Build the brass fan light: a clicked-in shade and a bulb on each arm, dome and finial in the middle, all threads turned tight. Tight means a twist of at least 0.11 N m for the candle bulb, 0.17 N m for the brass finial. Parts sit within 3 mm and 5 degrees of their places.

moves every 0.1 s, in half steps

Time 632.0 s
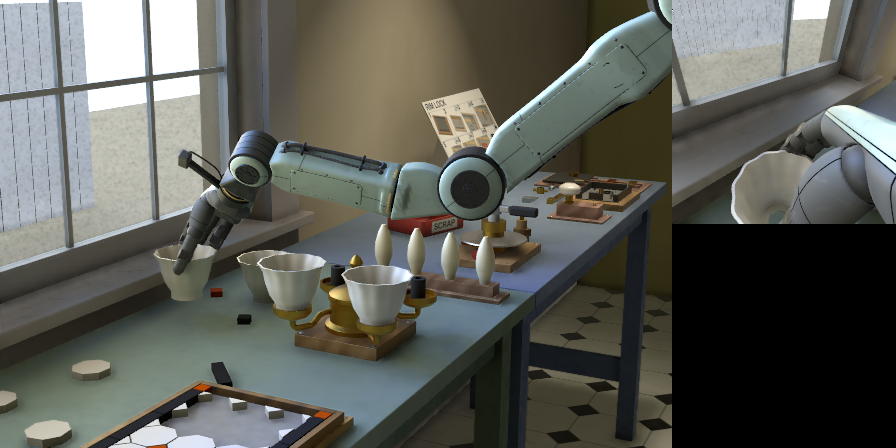C514 R433612671450587498496500600094t520498650i530615651m508607650r487551568e550572624

hold
R532484499500504500500
R563470499501506498500
R583466498501508496500
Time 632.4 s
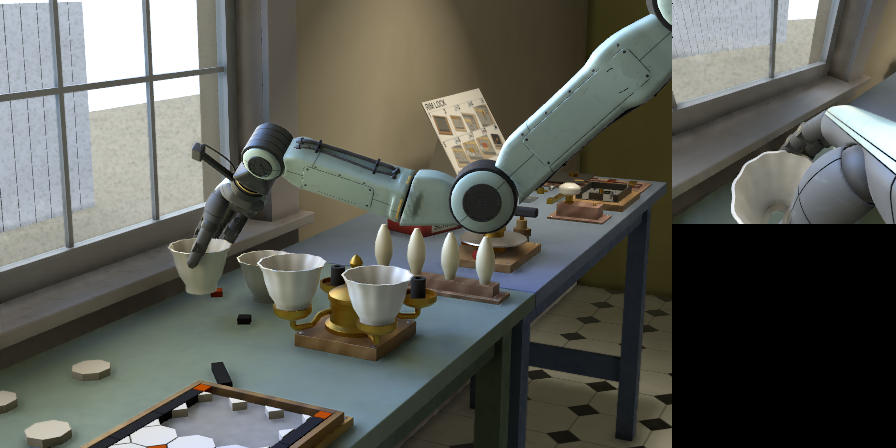C514 R442608671451587500500500600094t520498650i530615651m508607650r487552567e555576623

R591464500501510496500
R595466501501510496500
R601468500499510494500
R601466500499510494500
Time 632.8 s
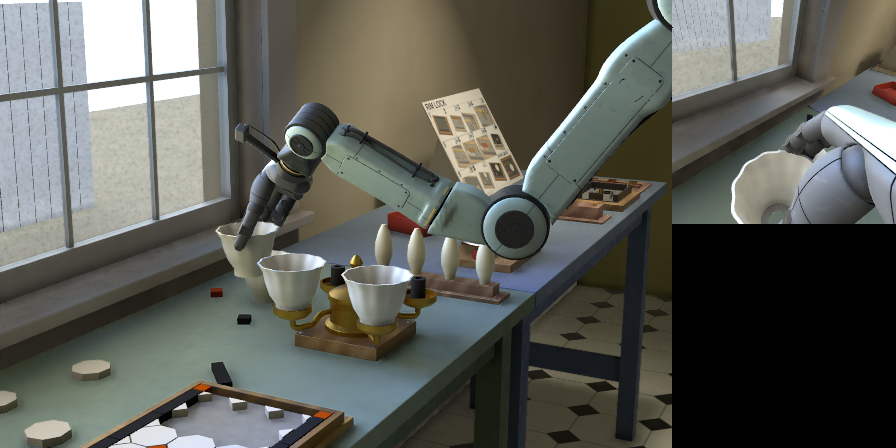C514 R463601671453588504507500600094t520498650i530615651m508607650r487552567e567586621

R601464500499510494500
R601466500499510494500
R601468500499510494500
R599476499499510494500
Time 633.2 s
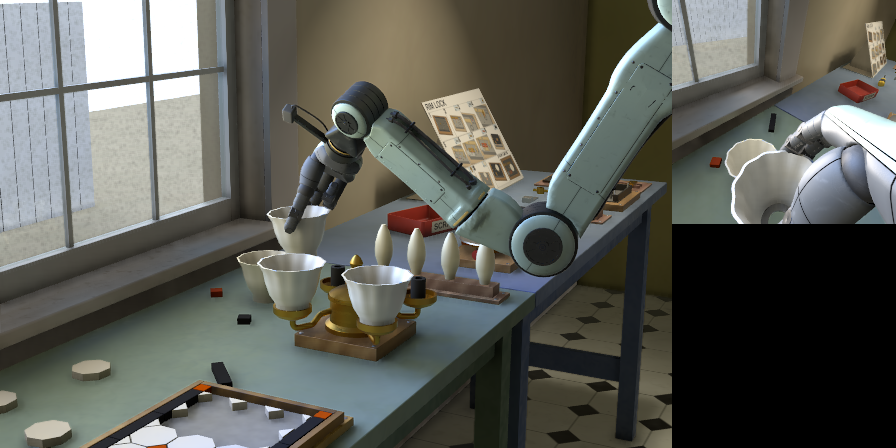C514 R485594670456590506514500599094t520498650i530615651m508607650r487552567e578592620

R594486500501510496500
R569508500501508496500
R538528501
R513524502499502497500
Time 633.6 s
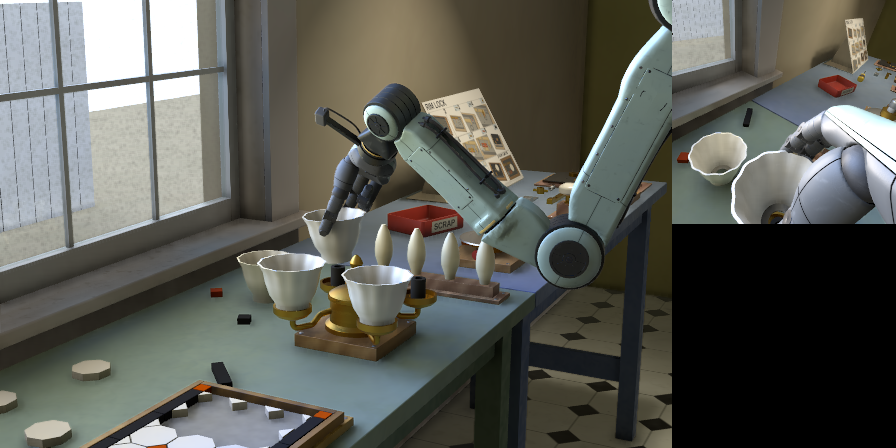C514 R498596670458590508519500598094t520498650i530615651m508607650r487552567e587597618

R503508499499502497500
R500500500
hold
Rt503548498i498472501
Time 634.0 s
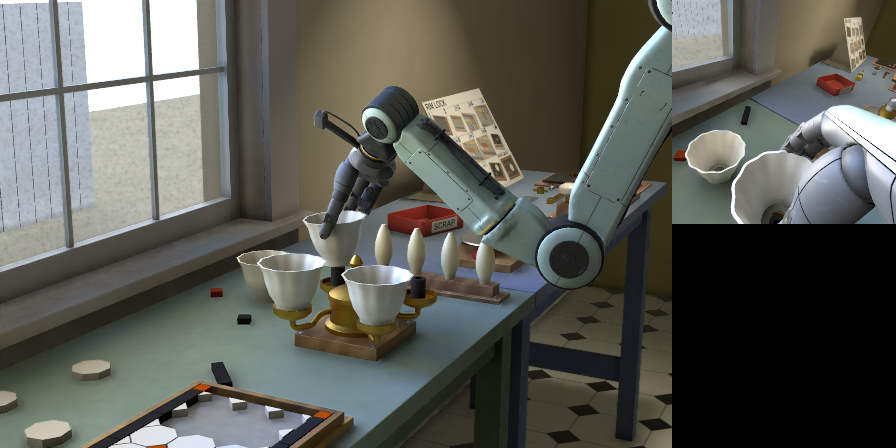C514 R498597670459591508520500598094t520498650i530615651m508607650r487552567e587597618

R500504500
R500512500
R500522500498500499500
R500526500
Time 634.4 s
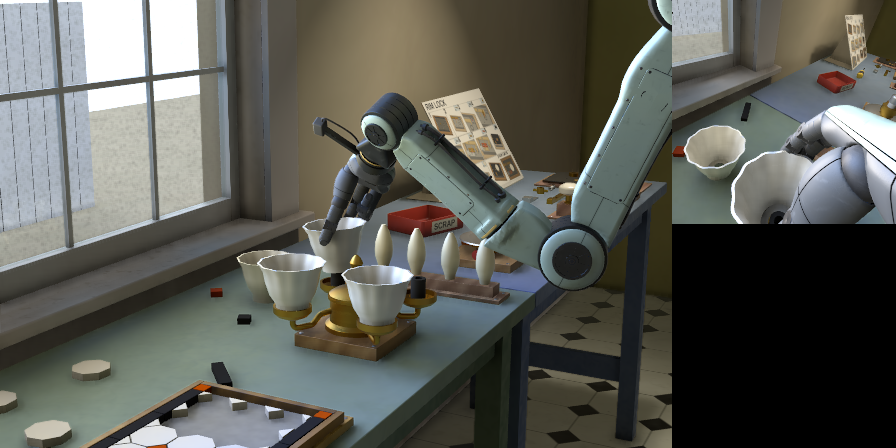C514 R497601671459591508520500598093t520498650i530615651m508607650r487552567e588597618

R500524500
R501520498
R501512498
hold
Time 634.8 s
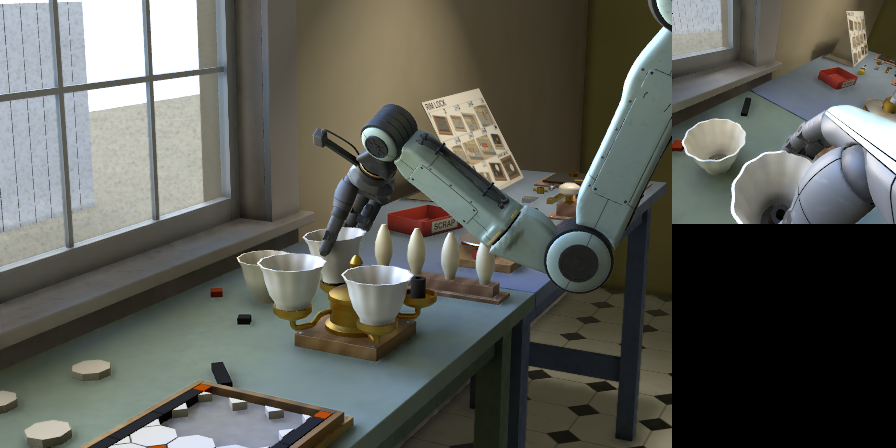C514 R497604670459591508519500598093t520498650i530615651m508607650r487552567e590598618

hold
R502500501502500501500
R502502501503500499500
R503504499
R500504500
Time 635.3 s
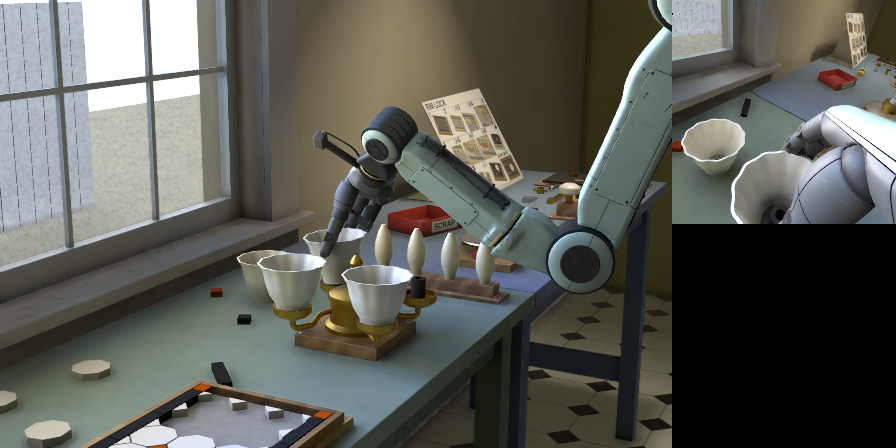C514 R498605671459591509519499598093t520498650i530615651m508607650r487552567e591598617

R499504502501500503500
R497504501501500506500
R506506499502500508500
R511510498501500513500
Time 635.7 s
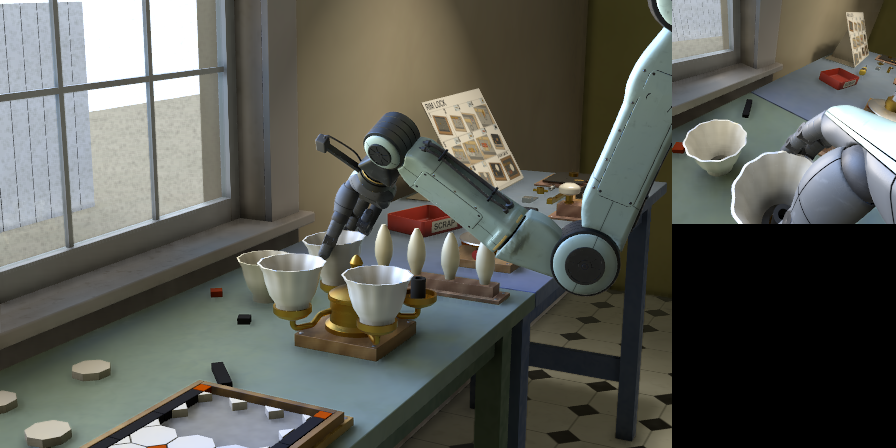C514 R498606671456589509519499598093t520498650i530615651m508607650r487552567e594599617

R511518498502500511500
R506524499
R500532500t501548498i500473501m499474495
R498540499
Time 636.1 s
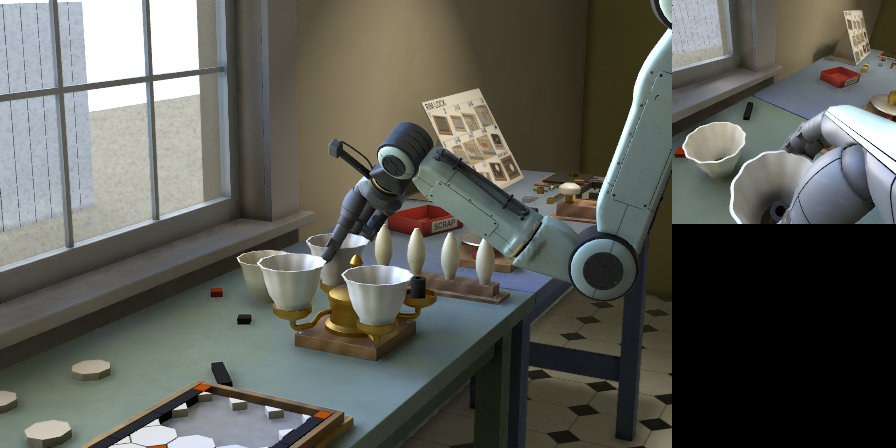C514 R499608670451586511519499598093t523498650i531614651m508606650r487552567e599601616

R497546501498500496500t500552497i499475501m499476496
R497548501
R496548499
R496546499
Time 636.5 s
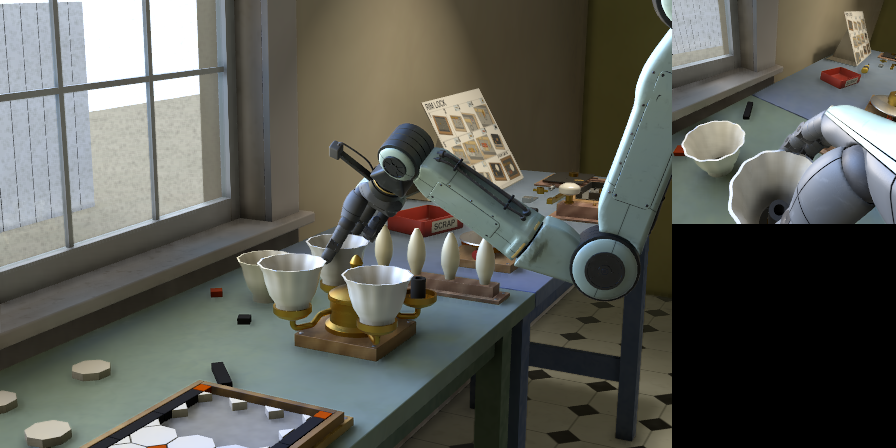C514 R499608670452587511519498598093t525498650i532614651m508606650r486551567e599600616

R496532499
R496516499
R496506499
R497496501
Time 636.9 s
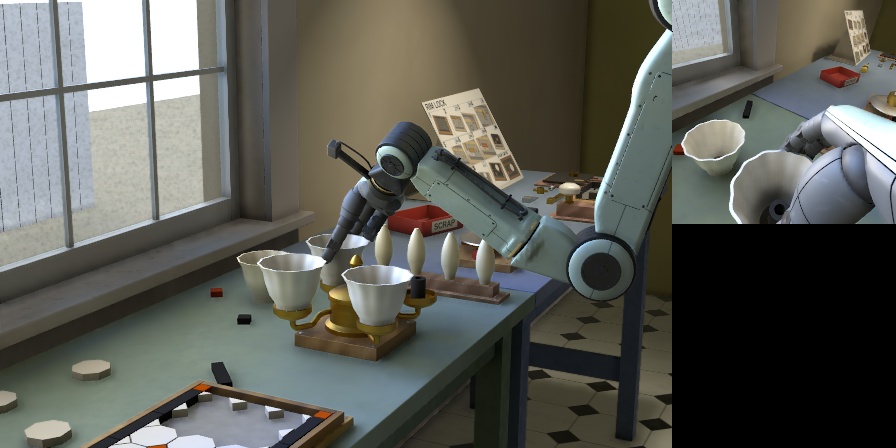C514 R499608670452587510519499598092t523499650i531615650m508606650r487552567e598601616

R497494501
R499494502
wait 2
R499496502t501526502i499487502m500487499
R499498502t501500500i500499500m500499500
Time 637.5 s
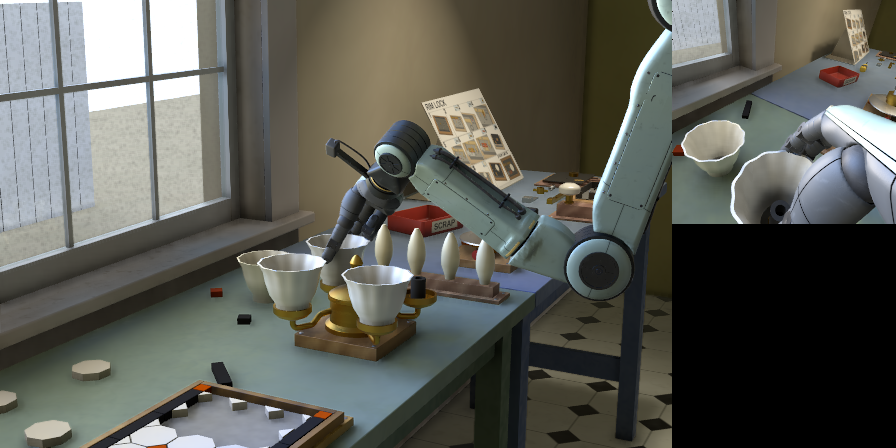C514 R499607670452587510520499598094t521498650i530616650m507607650r487552567e598600616

Rt501500500i500501500m500501500
Rt500501500
Rt500501501m500501500
Ri500500501
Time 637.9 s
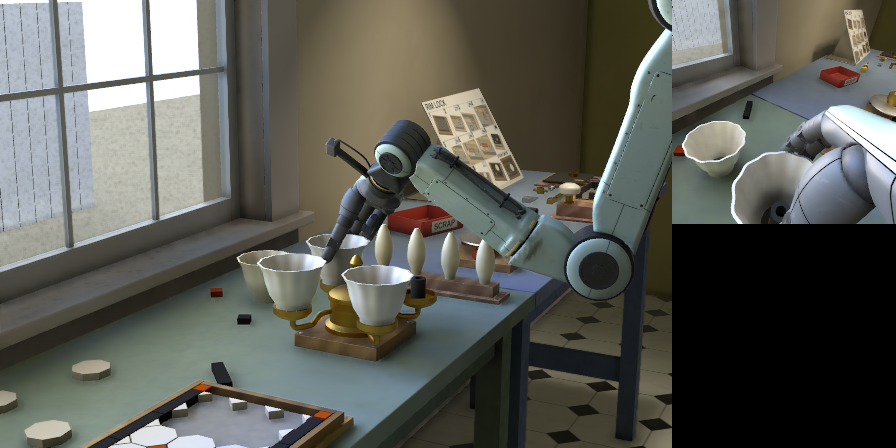C514 R499607670452587510519499598100t520494649i530617650m507609650r487552567e598600616

Rt501498500i500500501m500505500r500500501
Rt500495499i501507499m501513500r500498506
R500502500t500494498i501508497m501516499r500497508
Rt499495498m501511499r500497508
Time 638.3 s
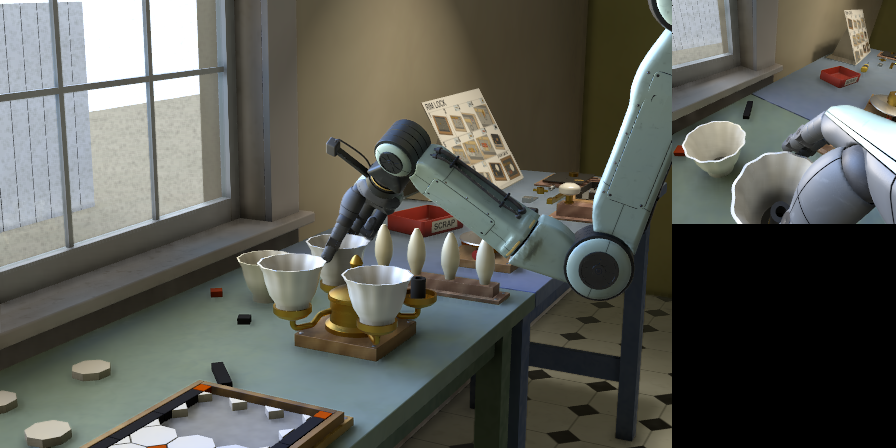C514 R499607671452587510519499598115t521488648i531624650m508624650r487549574e598600616

Ri500501500r500499506
Rt499499500m500501500r500500504
hold
R501498498r500500501
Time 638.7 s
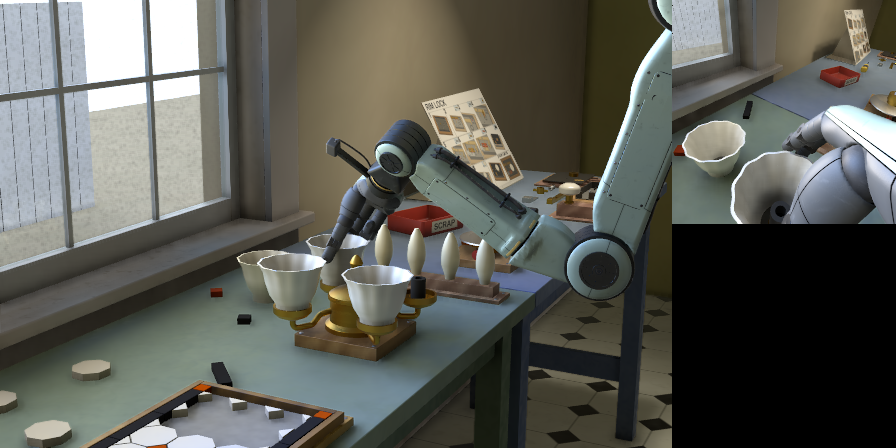C514 R499607670452587510519499598115t519486647i531625649m508626650r487548579e598600616

R507488497
R514476497
R521462497
R525456495
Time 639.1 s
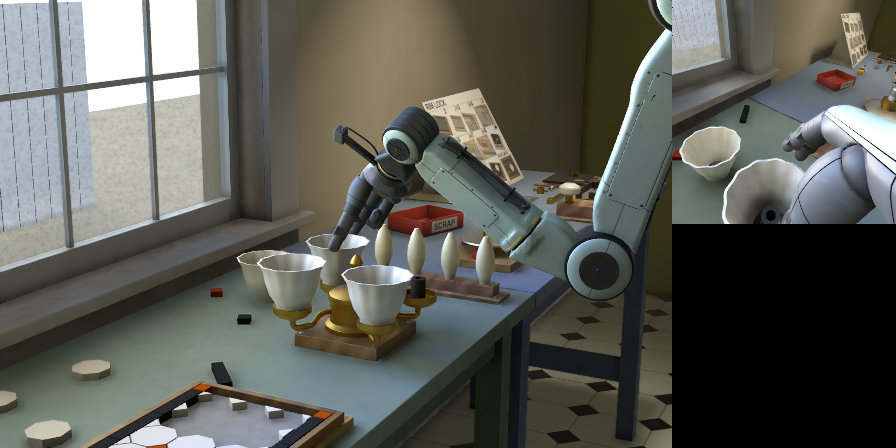C514 R502601670452587510519499598115t519487647i531625649m508626650r487548579e598600616

R519462496
R514474497
R508486498
hold
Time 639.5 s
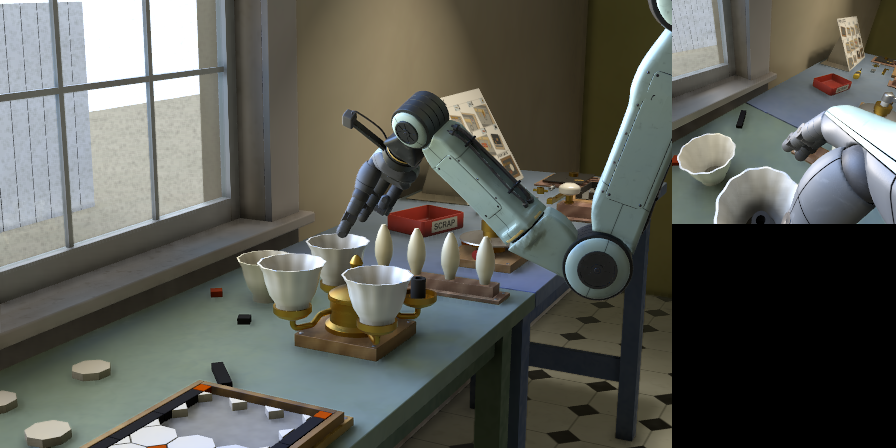C514 R505596669452587510519499598115t519487647i531625649m508626650r487548579e597600616

hold
hold
R483488515500502500500
R465480532500504500500
R449496545500504500500
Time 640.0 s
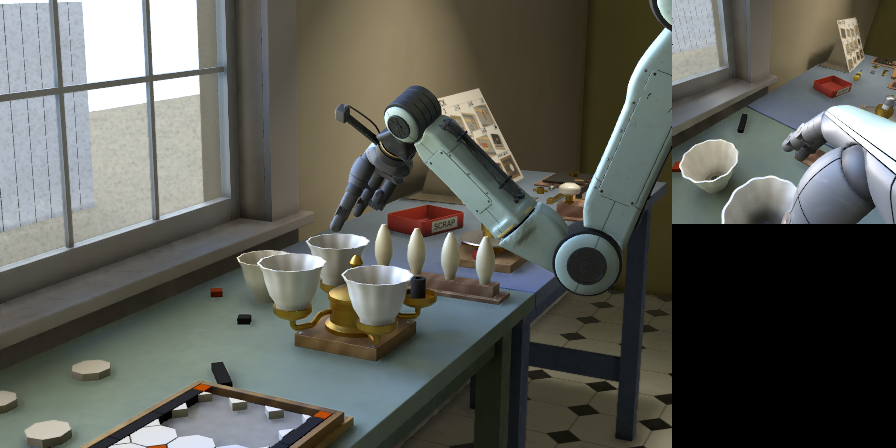C514 R501594672452587511521499598115t519487647i531625649m508626650r487548579e592599618

R439518556500506500500
R436528561501506503500
R437530559501506503500
R436534556501506503500
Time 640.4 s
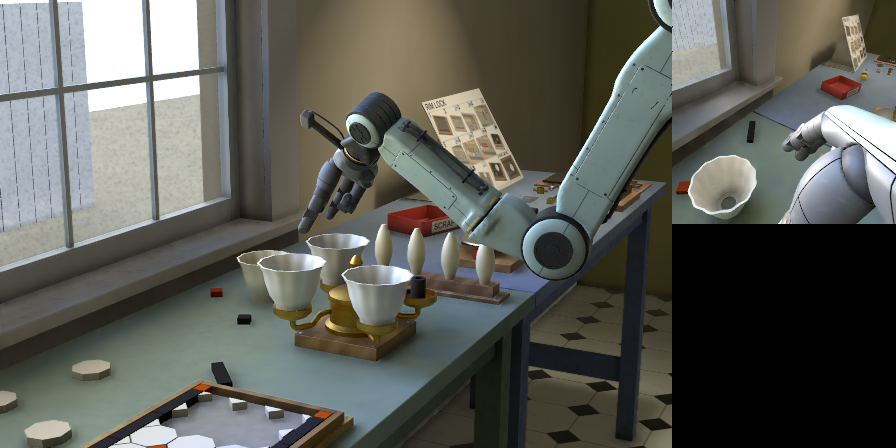C514 R488599685453587512525500597115t519487647i531625649m508626650r487548579e582594624

R436538556502506501500
R441542549502506501500
R446542541501506503500
R460538528
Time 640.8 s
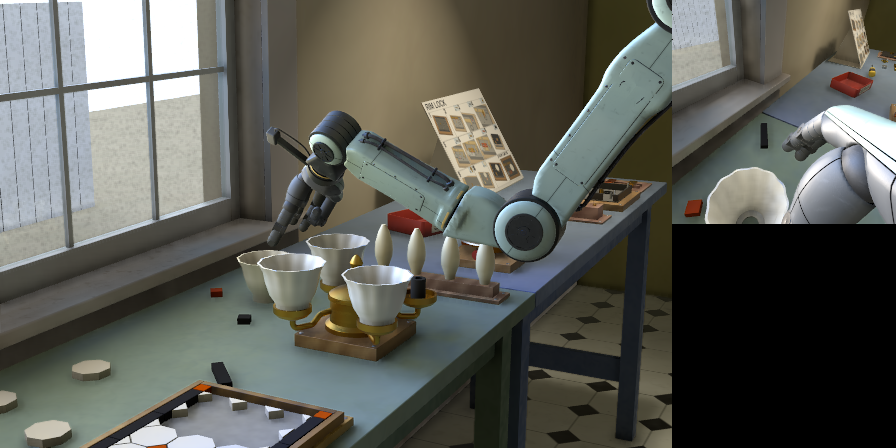C514 R475608696453587514529500596115t520487647i531625649m508626650r487548579e573588629

R476530515
R489518505
hold
hold
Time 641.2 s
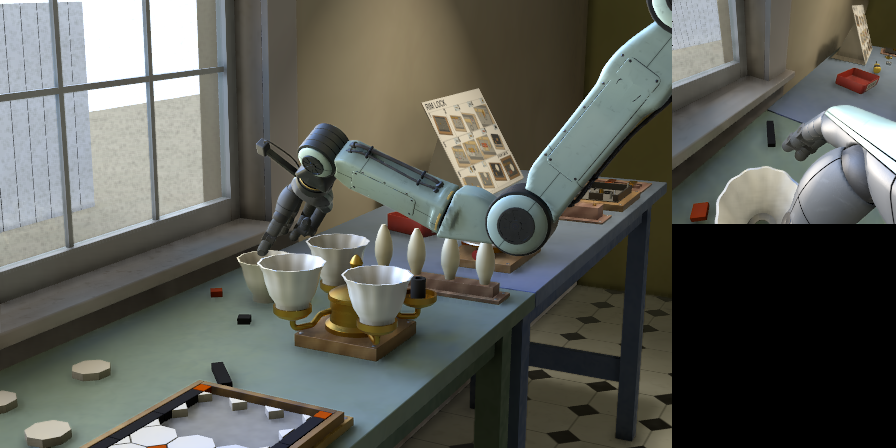C514 R471612698452587515529500596115t519487647i531625649m508626650r487548579e571587630

hold
R490518501500502500500
R481534504
R479538506
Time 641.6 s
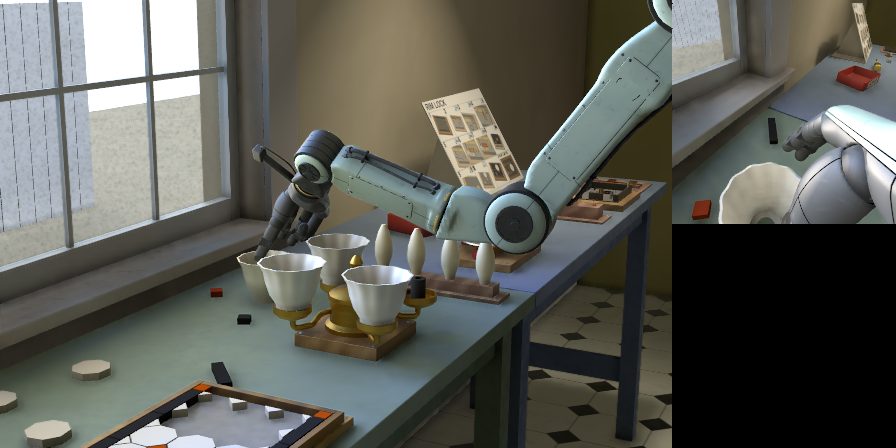C514 R469616699452587515530500595115t520487647i531625649m508626650r487548579e570586630

R481536507
R485528504
R489518502
R494510501
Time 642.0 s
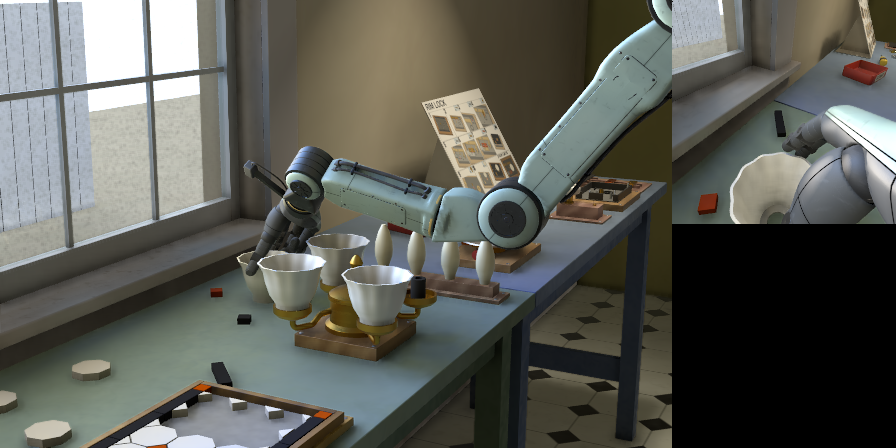C514 R466622700452587515530500595115t520487647i531625649m508626650r487548579e567584631

hold
hold
hold
R500502500t500503501i500494501m500496500
Rt500507501i500491501m500492500
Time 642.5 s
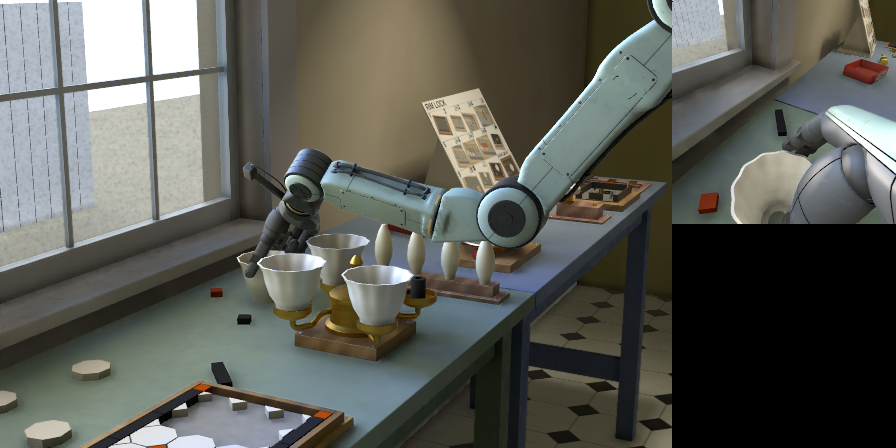C514 R466623700452587515530500595115t520487648i531623650m508625650r487548579e567584631

Rt500510501i500489500m500490500
Rt500510500i500490499m500490500
Rt500499500i500501500m500490500
Rm500489500
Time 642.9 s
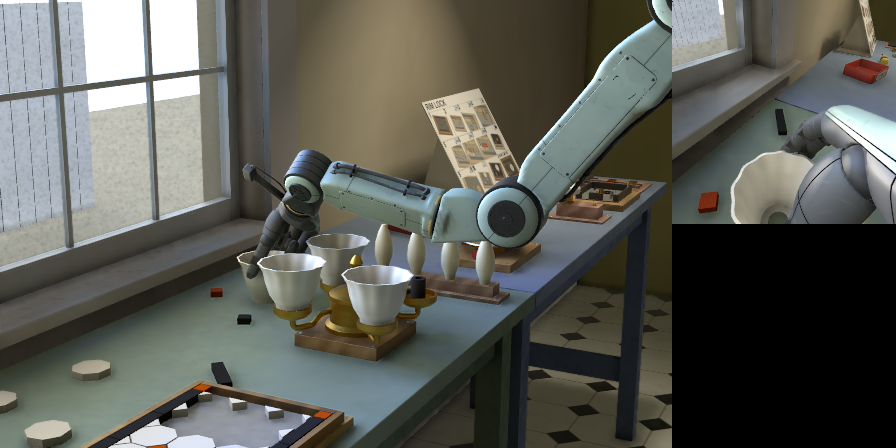C514 R465623700452587515530500595099t519495648i531615649m508611649r487548579e567584631

Rm500490500
R500500500t501523502i499487501m500494500r500500499
Rt501545500i499477501m500488499r500500497
Rt502558494i498472499m500479496r500500496
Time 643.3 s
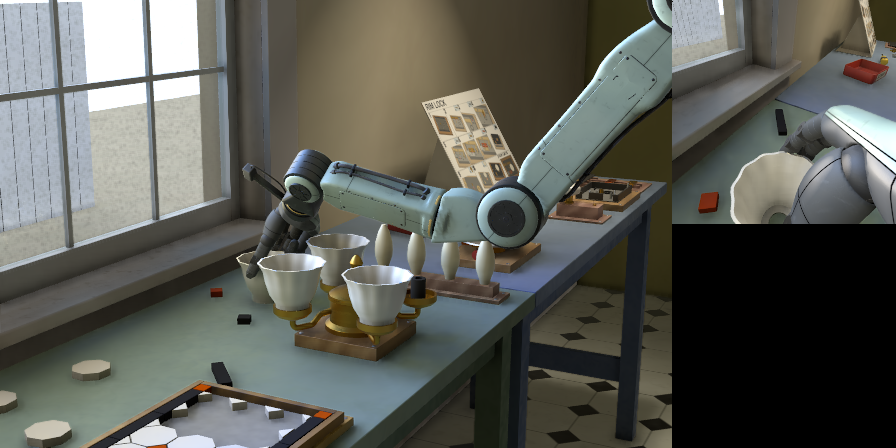C514 R465623700452587515530500595093t519498649i531614650m508607650r487548578e567584631

Rt503553494i498470499m500476495r500500496
Ri498469500m499475496r500500497
Rt503549495r500500497
R500498500r500501497
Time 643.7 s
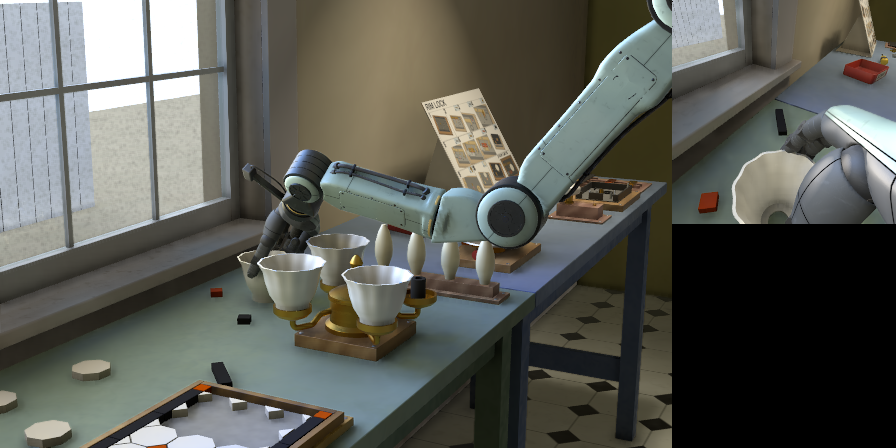C514 R465623700452587515530500595091t519501649i531614650m508608650r487548573e567584631

R500488500
R500474500r500501497
R500452500
R501440498r500501497
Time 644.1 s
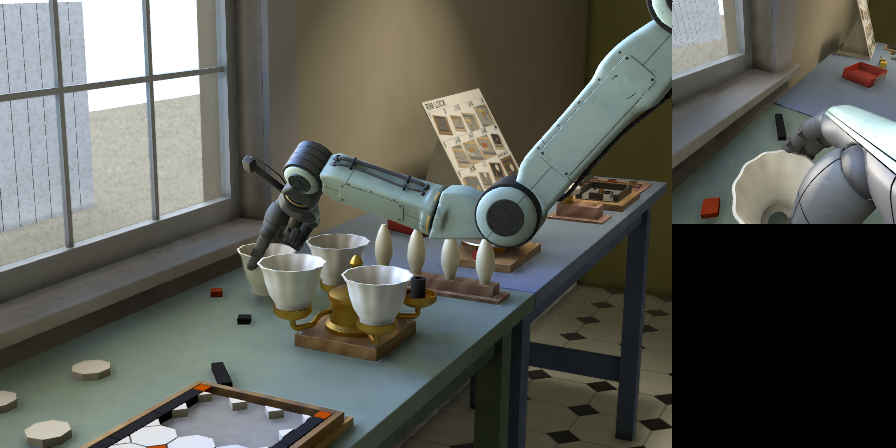C514 R465618700452587515530500595091t519501649i530614650m508608650r487550570e567584631

R500458500
R500486500
Rr500501499
hold
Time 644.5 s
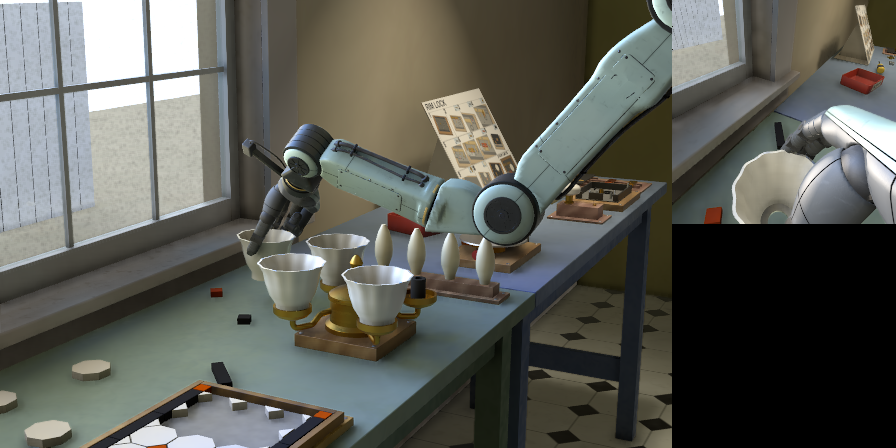C514 R465612700452587515530500595091t519501649i530614650m508608650r487551568e566583631

R501492498502498501500
R504462498502488501500
R509428497500476500500
R521408490498468499500
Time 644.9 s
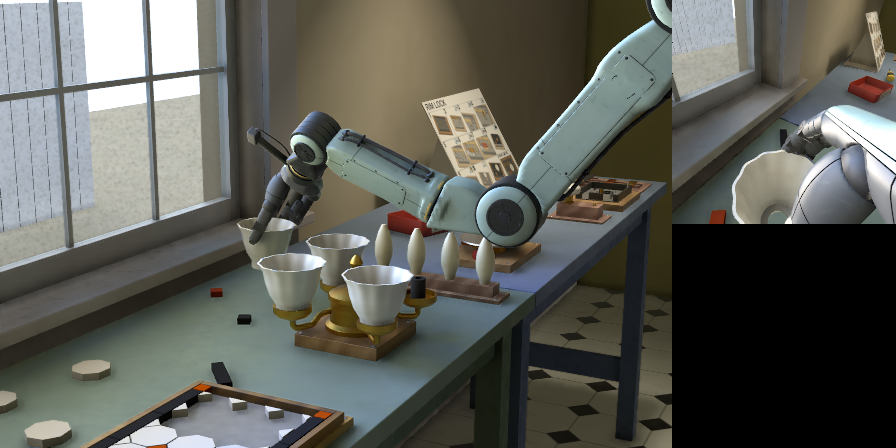C514 R466604699451586511521499598091t519501649i530614650m508608650r487551567e567584632

R533408479499464497500
R548416467501462496500
R562430457501462496500
R574450450501462496500
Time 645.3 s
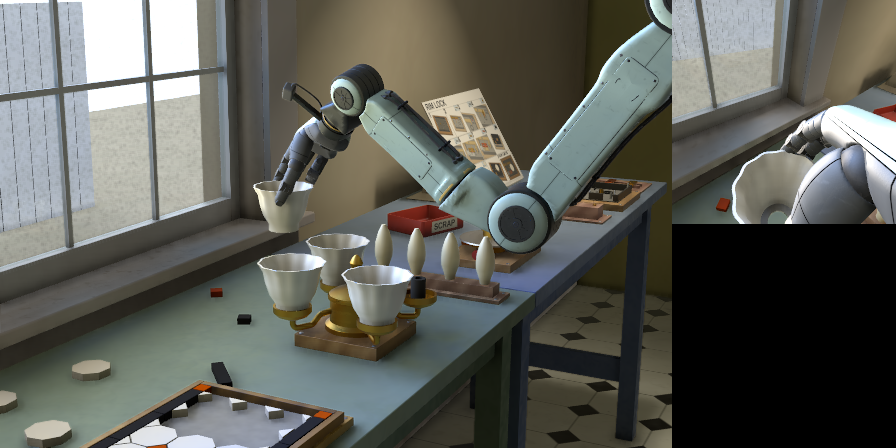C514 R476586692452588498494499600091t519501649i530614650m508608650r487551567e574588633

R578466444499462497500
R583480440499462497500
R584492438501462496500
R586502439499462494500
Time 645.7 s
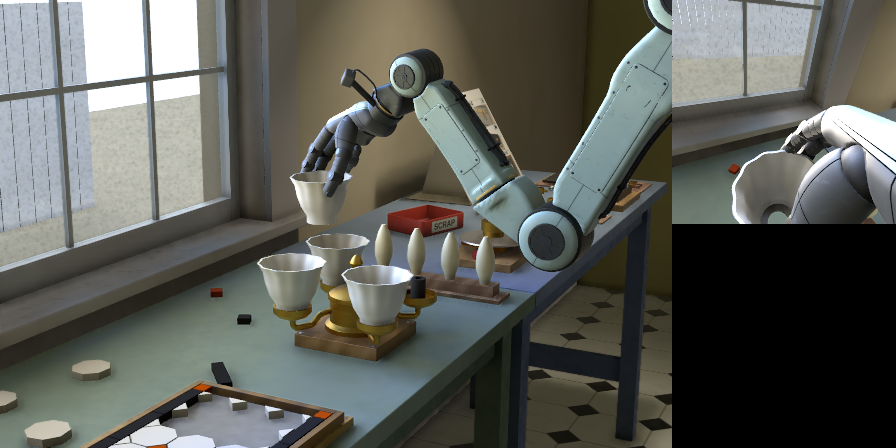C514 R494581679456589486466498594091t519501649i530614650m508608650r487551567e586594630

R586506439499460494500
R584508438501460496500
R584512438501462496500
R584518438501462496500
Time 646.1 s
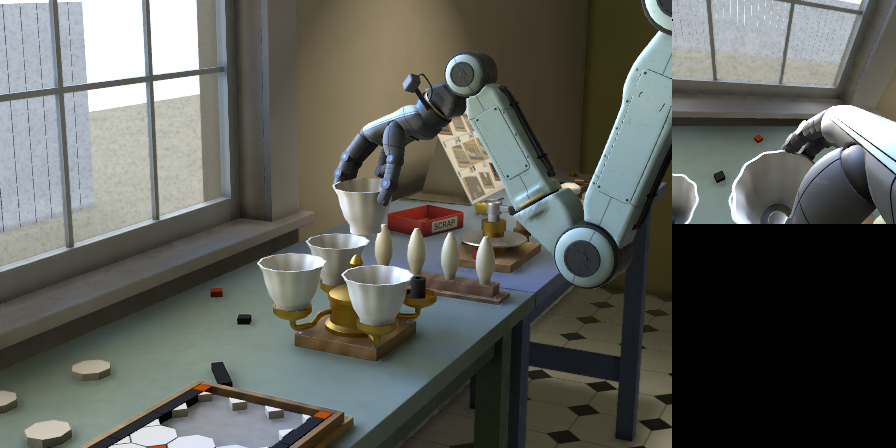C514 R513583665464590476440498580091t519501649i530614650m508608650r487551567e600600626

R581524439501462496500
R575538444501462496500
R564550454501464496500
R540554469499474497500
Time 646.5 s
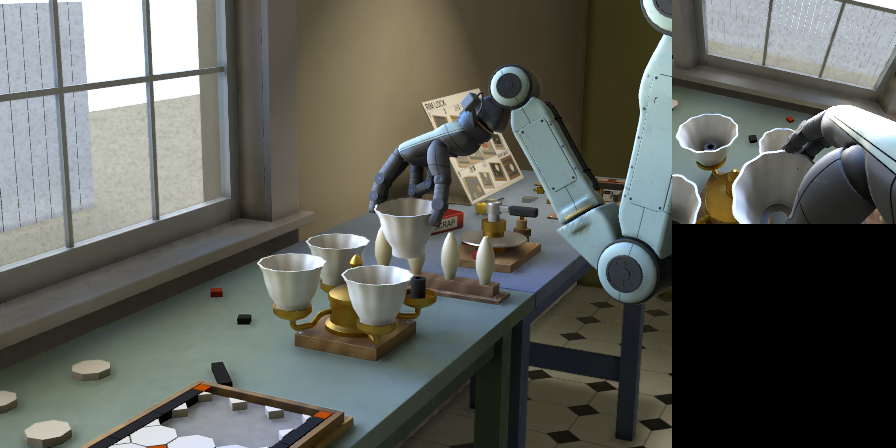C514 R529590652474591469420498560091t519501649i530614650m508608650r487551567e615603617

R517548485499484497500
R505530496499492497500
Ri499468500m500475495
hold
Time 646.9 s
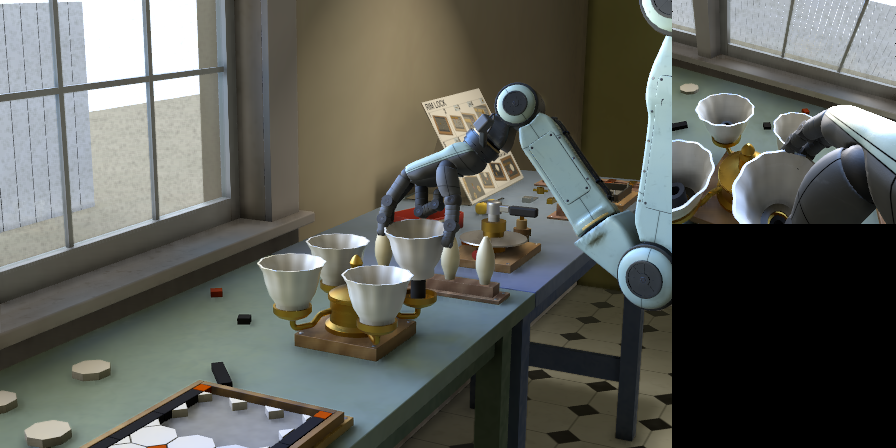C514 R532597650477592467416499554091t519501649i531614650m508608650r487551567e620604613

hold
R502506501
R501514503497500501500
R501522503
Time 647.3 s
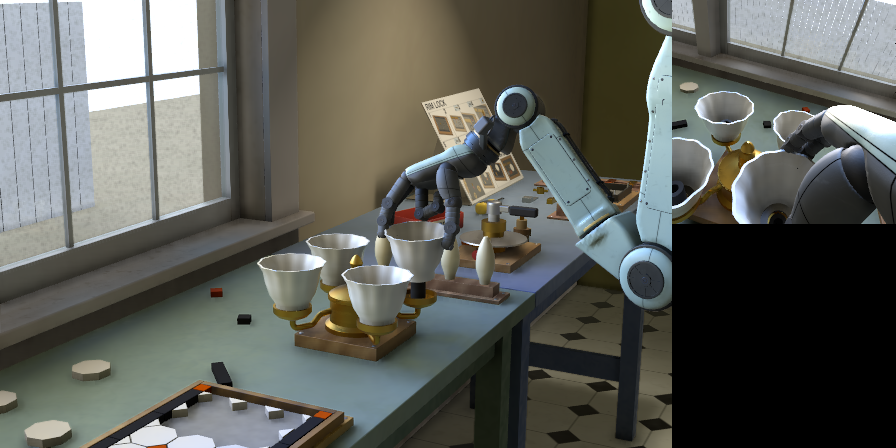C514 R532599651477591466416499554091t519501649i531614650m508608650r487551567e620604612

R502526501500500500500
R501526498
R500522500
hold
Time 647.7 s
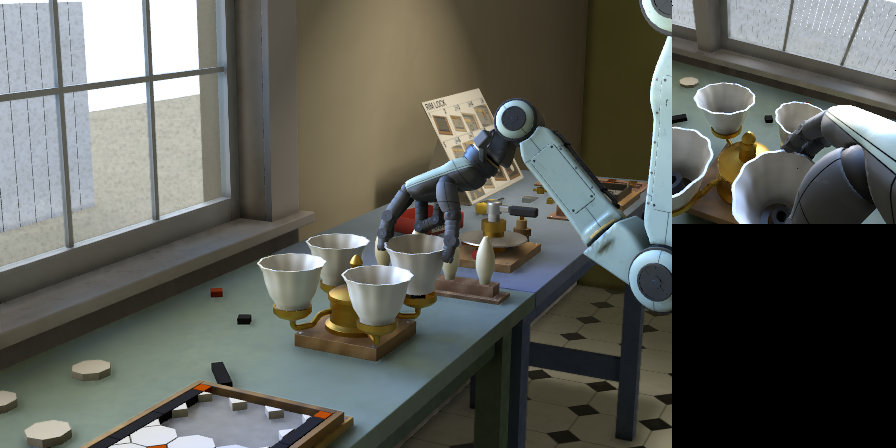C514 R532604651478591466416499554091t519501649i531614650m508608650r487551567e623604609

Rt504549495
hold
hold
R502500501
R503502502
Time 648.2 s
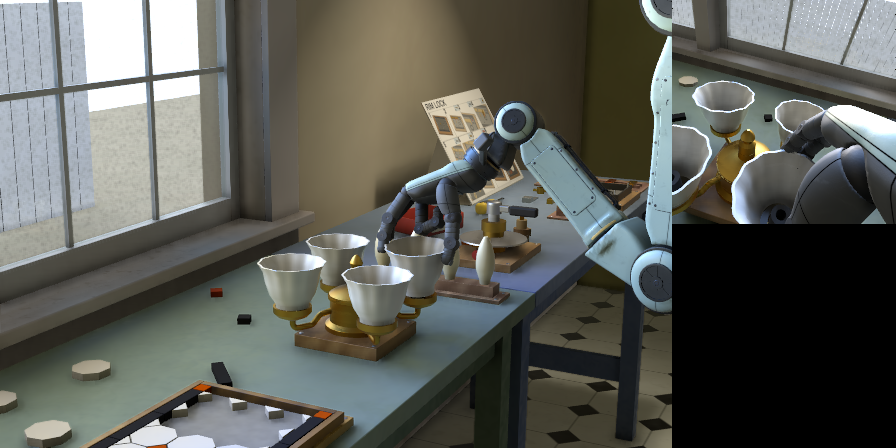C514 R532605651477591466416499554091t519501649i531614650m508608650r487551567e624604609

R503504502
R500504500
R498504499499500502500
R498504499496500502500
